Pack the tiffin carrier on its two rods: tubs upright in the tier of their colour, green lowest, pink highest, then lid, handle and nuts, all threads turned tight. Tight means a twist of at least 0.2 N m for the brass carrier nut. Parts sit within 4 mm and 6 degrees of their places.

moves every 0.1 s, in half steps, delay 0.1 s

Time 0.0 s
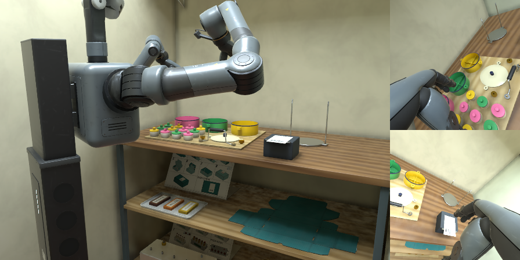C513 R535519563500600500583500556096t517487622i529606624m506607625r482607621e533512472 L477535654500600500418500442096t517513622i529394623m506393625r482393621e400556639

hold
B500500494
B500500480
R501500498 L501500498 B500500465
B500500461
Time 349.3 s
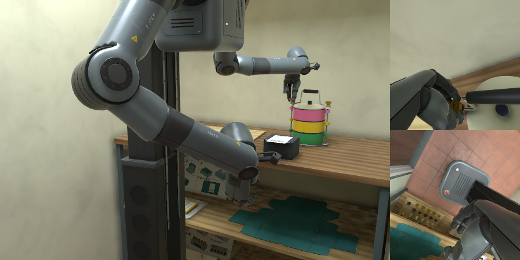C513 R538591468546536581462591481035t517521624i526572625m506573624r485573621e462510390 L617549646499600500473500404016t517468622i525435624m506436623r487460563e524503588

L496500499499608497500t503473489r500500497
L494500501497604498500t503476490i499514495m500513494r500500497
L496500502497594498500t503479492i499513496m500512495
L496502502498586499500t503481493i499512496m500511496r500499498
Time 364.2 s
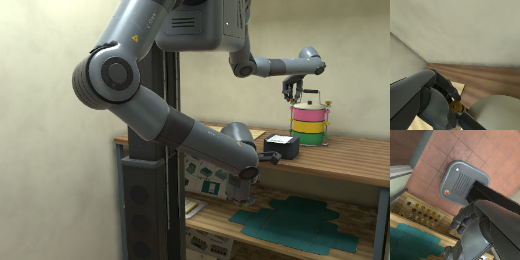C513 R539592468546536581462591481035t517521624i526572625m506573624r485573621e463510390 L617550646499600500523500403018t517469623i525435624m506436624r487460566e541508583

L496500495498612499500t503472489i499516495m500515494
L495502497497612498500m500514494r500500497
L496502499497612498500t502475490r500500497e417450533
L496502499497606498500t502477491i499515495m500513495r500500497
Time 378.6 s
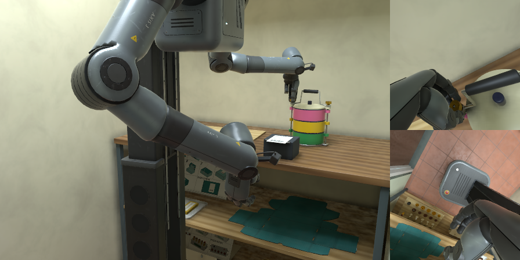C513 R539591468546536581462591481035t517521624i526572625m506573624r485573621e462510390 L617550646499600500455499411016t517468623i525436624m506436624r487459560e522501589

L499502502497588498500t501484495i499511497m500509497r500499497
L501502503499556497500t501485495i499510497
hold
Li499508497m500507497r500499499
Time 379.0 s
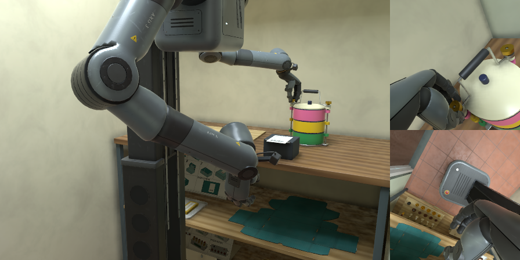C513 R538591468546536581462591481035t517521624i526572625m506573624r485573621e462510390 L617550646500600500422500437017t517470623i525436624m506437624r487459557e516493594

Lt500485495
Lt500488497i500506498m500505498
L502502501499488502500t500496499i500502500m500502500
L503502502499470502500t500501500i500499500m500499500r500501500
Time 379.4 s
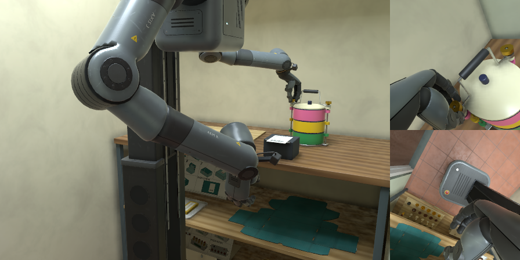C513 R538591468546536581462591481035t517521624i526572625m506573624r485573621e462510390 L617550646500600500425499434018t517471623i525436624m506437624r486458557e517494593

L502502501500444500500i500499500m500499500
L502502501502422501500t501501500i500498500m500498500
L503502499502412501500t501501500i500498500m500498500e559538477
L503500499503408502500t500502500i500497500m500497500
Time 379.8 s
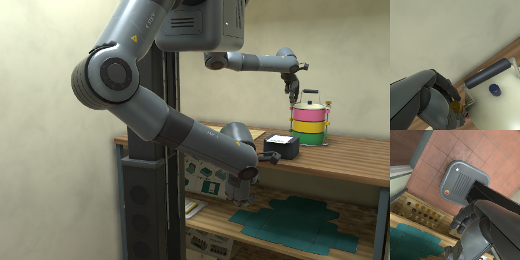C513 R539591468546536581462591481035t517521624i526572625m506573624r485573621e462510390 L617550647500600499476499403023t518473623i525434624m506434624r487459557e525502588

L502498501502410504500t500502500m500497500
L502498501501412503500m500499500
L502498501502422501500i500499500m500499500r500501504
L502498501503436502500t500501500r500501505e571496488
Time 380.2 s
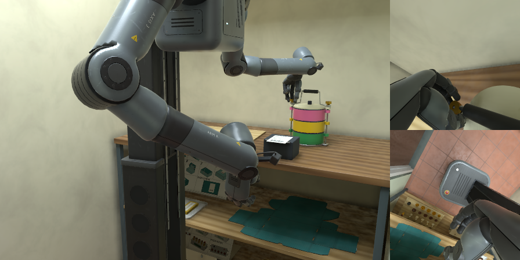C513 R539592468546536581462591481035t517521624i526572625m506573624r485573621e462510390 L617550647500600499537499407027t517475623i525432624m506432624r487459559e543507583

L499498502502462504500i500499500m500499500r500500507
Lr500500506
L497498501500498500500t500501500
hold
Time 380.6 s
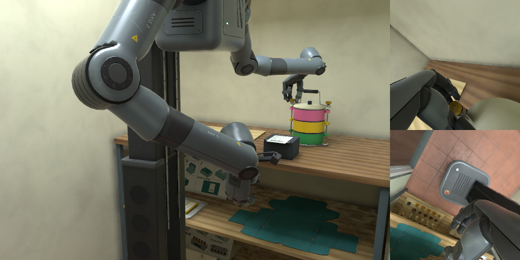C513 R539591468546536581462591481035t517521624i526572625m506573624r485573621e462510390 L617550647500600500547500412028t517476623i526431624m506431624r487460566e548506583

Lt500498500i500501500m500502500r500500501
L498502499t500496500i500503500m500504500r500500501
L497500498i500503500
Lt500497500i500504500m500504500
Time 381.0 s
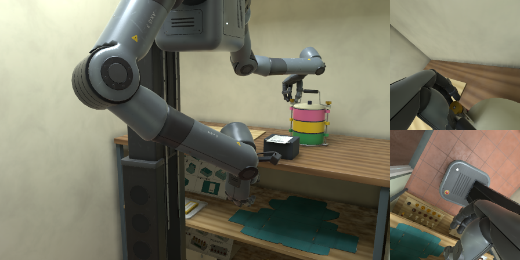C513 R539592468546536581462591481035t517521624i526572625m506573624r485573621e462510390 L617550647500600500547500412023t517473623i525433624m506434624r487460567e548506583

L500500500501502498500t500502500i500504500m500504500
L500500500501504498500m500504500
L500500500500510500500t500499500i500499500m500499500
L500500500500528500500t501486497i500505499m500505498r500500499
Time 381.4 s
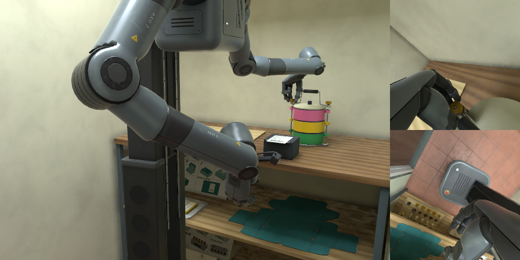C513 R539591468546536581462591481035t517521624i526572625m506573624r485573621e462510390 L616550647500600500544500410022t517474623i525435624m506437624r487460567e546506583

L501500498500548500500t502473491i499511496m500510495r500500497
L500500500498558499500t504467487i499516495m500515493
L499500502498562499500t503470488m500515493r500500497
L499500502500560500500t503469487i499516494m500516493r500500497
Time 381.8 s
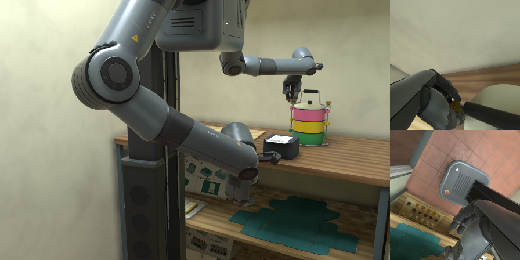C513 R539591468546536581462591481035t517521624i526572625m506573624r485573621e462510390 L617550647500600500504500400016t518469623i525437624m506438624r487460564e534505586

L499500502500556500500r500500497e444482518
L499500502499534497500r500500497
L499500502499512497500r500500497
hold
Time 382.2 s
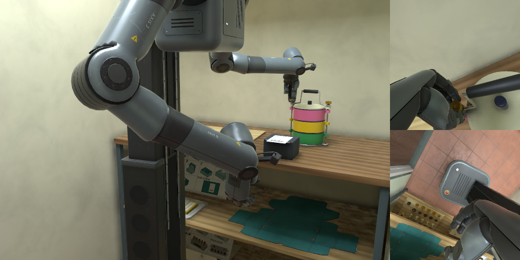C513 R539591468546536581462591481035t517521624i526572625m506573624r485573621e462510390 L617550647500600500478500403015t518470623i525437624m506438624r487460560e527503588

Lt502469487r500499498
L501500503500504500500
L499500502500528500500
L498500503500552500500r500499499
L498500503498564499500
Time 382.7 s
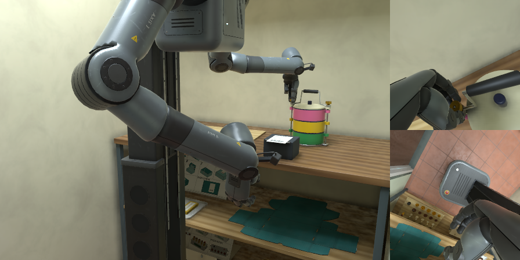C513 R539592468546536581462591481035t517521624i526572625m506573624r485573621e462510390 L617550647500600500464500407015t518470623i525437624m506438624r487459558e522501589

L498500503498562499500
L498500503500538500500
hold
hold
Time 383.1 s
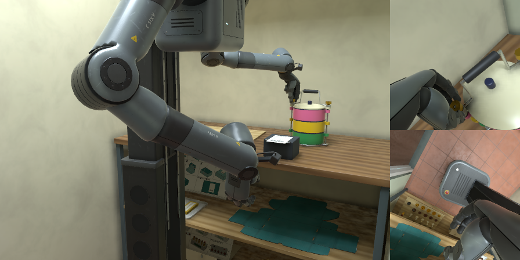C513 R539592468546536581462591481035t517521624i526572625m506573624r485573621e462510390 L617550647500600500434500425015t519470623i525437624m506439624r487458557e518497592

L498500503500530500500e487474515
L497500505500558500500
L497500505499564497500
L497500505499560497500
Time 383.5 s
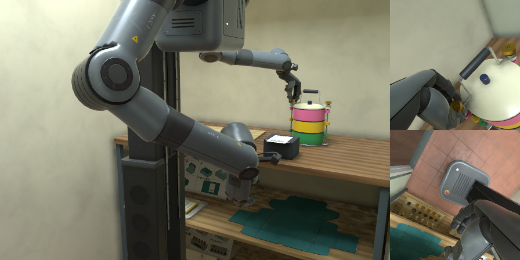C513 R539592468546536581462591481035t517521624i526572625m506573624r485573621e462510390 L617550647500600500413500450015t519470623i525437624m506439624r487458557e516489596

L499500504500538500500t499469487m500514494r500499499
L499500504500514500500
hold
hold
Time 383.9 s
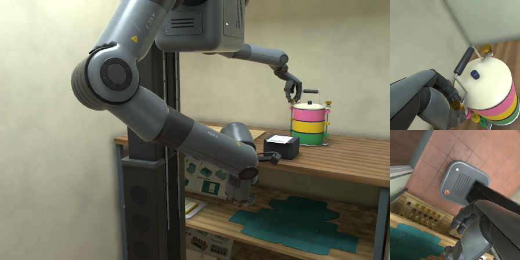C513 R539592468546536581462591481035t517521624i526572625m506573624r485573621e462510390 L617550647500600500406500466015t520469623i525437624m506439624r486457556e516486598

L502500501t498476491i499512496m500510495
L503500499500498500500t499492498i500504499m500504499
L501500498t500501500i500499500m500499500
L501502498500496500500t500501500i500499500m500499500
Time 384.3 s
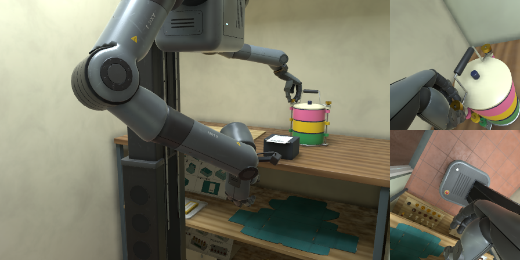C513 R539591468546536581462591481035t517521624i526572625m506573624r485573621e462510390 L617550647500600500407500464018t520471623i525436624m506438624r486457556e516486598

L500502500500484500500t500501500i500498500m500498500
L499500497500468500500t500502500i500498500m500498500
L499500497499442502500t499504500i500495500m500494500r500501502
L499502497501418503500t498504500i500495500m500493500r500502505
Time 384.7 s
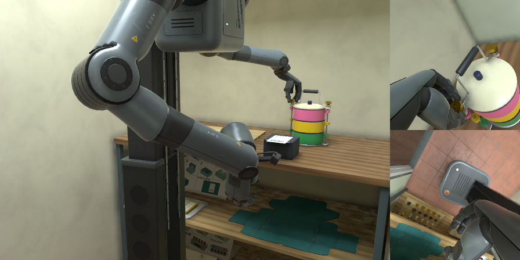C513 R539592468546536581462591481035t517521624i526572625m506573624r485573621e462510390 L617550647500600500415500448022t520473623i525433624m506436624r486457556e515491595

L501500498502408501500r500503506
L504498498502404501500t498501500i500499500m500498500r500502507
L506500499502404501500i500501500r500501505
L504500501503406502500m500501500r500500504e582530478
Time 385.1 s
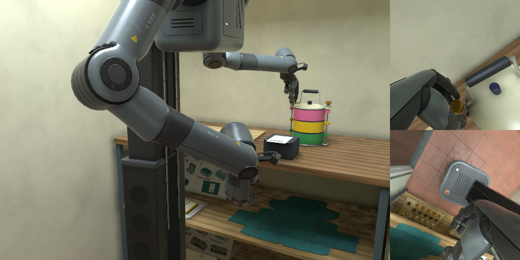C513 R539591468546536581462591481035t517521624i526572625m506573624r485573621e462510390 L617550646501600499468499405031t518476623i526429624m506430624r487460564e526503588

L502500501502416504500
L501498503501432503500
L502498501502460501500
hold
